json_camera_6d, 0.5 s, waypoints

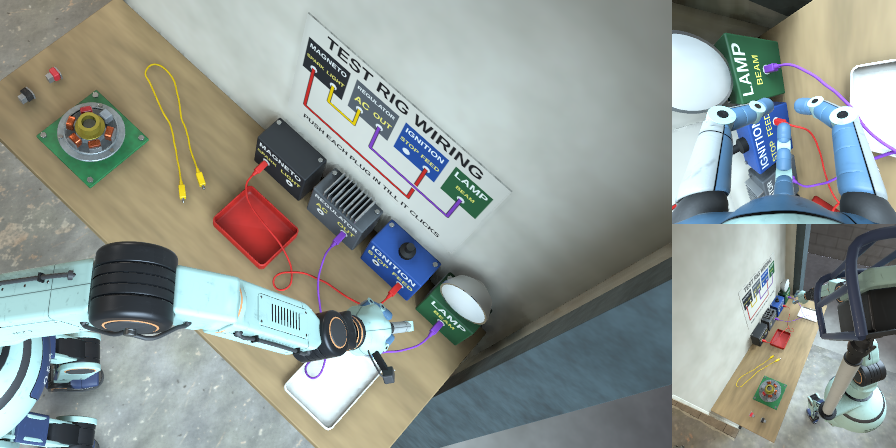R 104 188 1427, 52 5 85, -85 13 52, 29, tips 0 -22 147, 19 11 147, -20 11 147. Base. Camera 1476, 16 -34 -92
{"arm": {"position": [0.104, 0.188, 1.427], "rotation": [0.083, 0.991, -0.109, -0.847, 0.128, 0.516], "gripper": 0.029, "thumb": [0.000, -0.022, 0.147], "index": [0.019, 0.011, 0.147], "middle": [-0.020, 0.011, 0.147]}, "base": [0.000, 0.000, 0.000]}

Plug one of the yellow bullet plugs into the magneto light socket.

{"arm": {"position": [-0.037, 0.068, 1.456], "rotation": [-0.405, 0.883, -0.236, -0.816, -0.232, 0.530], "gripper": 0.029, "thumb": [0.000, -0.022, 0.146], "index": [0.020, 0.011, 0.147], "middle": [-0.020, 0.011, 0.146]}, "base": [0.000, 0.000, 0.000]}
